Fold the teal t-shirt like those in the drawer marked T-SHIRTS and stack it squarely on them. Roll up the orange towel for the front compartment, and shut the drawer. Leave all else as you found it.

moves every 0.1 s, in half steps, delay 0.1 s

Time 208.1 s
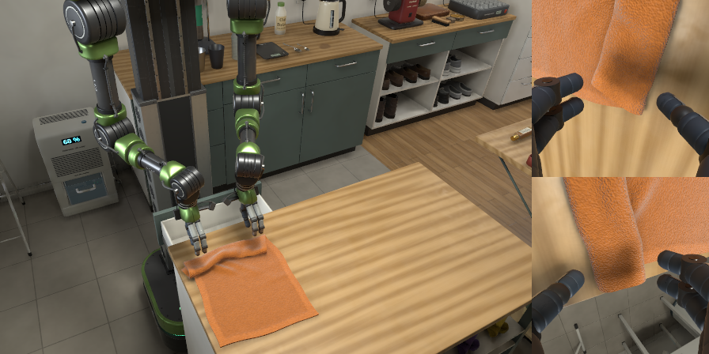C538 R451755482518591464541459418061t500460645i512539646m488539647e383691543 L494755503518591464459541581062t500540646i512461647m488461647e487691595

R499546497520500510500t500516497i500487498m500487498 L497546496520500510500t500484497i500513498m500513498
R502544496518500509500t500503500i500498500m500498500 L502544496518500509500t500497500i500502500m500502500
R501540498516500508500t500510498i500491499m500491499 L502540496514500507500t500490498i500508499m500508499
R501534498512500506500t500494501i500502501m500502501 L503534499512500506500t500505502i500498501m500498501
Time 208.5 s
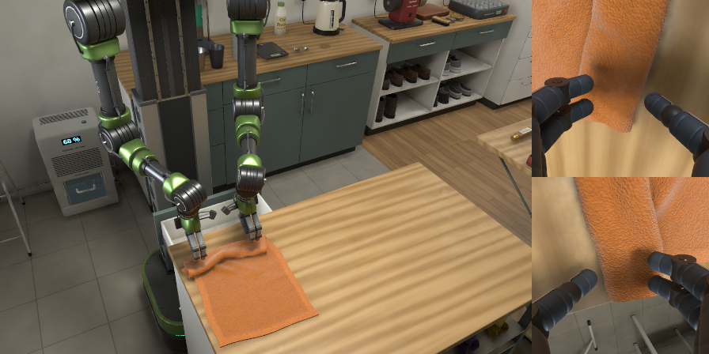C538 R451762481513596474543471415041t500472644i512530646m488531646e389691539 L493762502513596474457529585042t500529644i512470646m488470645e488691587

R500530500509500505500 L500528500509500505500t500504501
R500524500507500504500t500496502i500501501m500501501 L500524500507500504500t500504501i500499501m500499501
R500516500t500499501 L501516498
R501508498t500503500i500497500m500497500 L501508498504500502500t500497500i500503500m500503500
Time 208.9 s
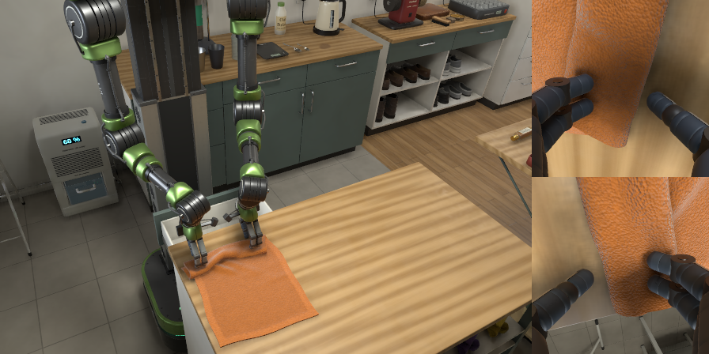C538 R451768481510598480544478413047t500467645i512531646m488531647e392691535 L493768502510598480456522587047t500533645i512469647m488469646e488691582

R502504496t500507498i500494499m500494499 L502504496500500500500t500492499i500506499m500505499
R503504495498500499500t500516496i500488497m500487497 L503502495498500499500t500483496i500513497m500512497
R503504495496500498500t500524492i500480495m500480495 L503502495496500498500t500474491i500520494m500520494
R501502498496500498500t500524491i500479494m500478494 L502500496495500497500t500472488i500524492m500524493
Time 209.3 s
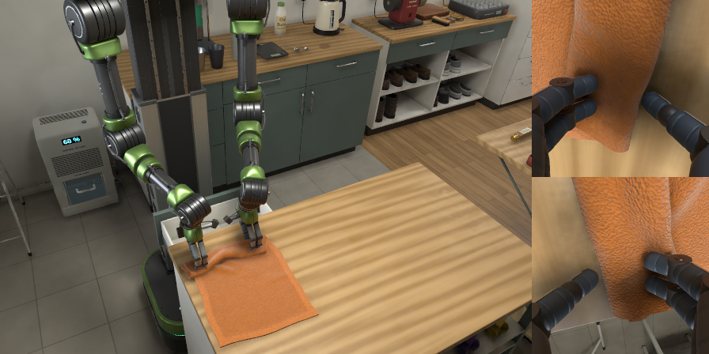C538 R451769480509598481544479413035t500475644i512527646m488527646e394691534 L493769501509598481456521587034t500525644i512474646m488474645e488691580

R500502500496500498500t500497503i500501502m500501502 L501500498495500497500t500482493i500517495
R500500500495500497500t500494504i500503502m500502502 L501498498495500497500t500493498i500510498m500509498
R501500498495500497500t500492504i500505502m500504502 L501498498495500497500t500498501i500504500m500504500
R502502496493500496500t500495503i500503502m500503502 L502500496493500496500t500506504i500498502m500498502
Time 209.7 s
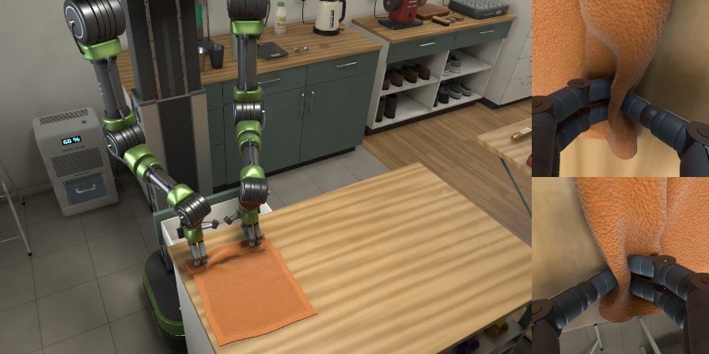C538 R452769479510597479544476413014t500485642i512516644m488516644e393691535 L494769500511597479456524587004t500508639i512488643m488487643e488691581

R503502495493500496500t500494502i500504502m500504502 L503500495493500496500t500512506i500492503m500493503
R503502495493500496500t500497502i500502502m500502502 L503500495493500496500t500509505i500495503m500495503
R500502496493500496500t500507498i500496500m500496500 L502500496493500496500t500507503i500495502m500495502
R499502497493500496500t500517494i500489497m500489497 L501500498491500495500t500502501m500497502
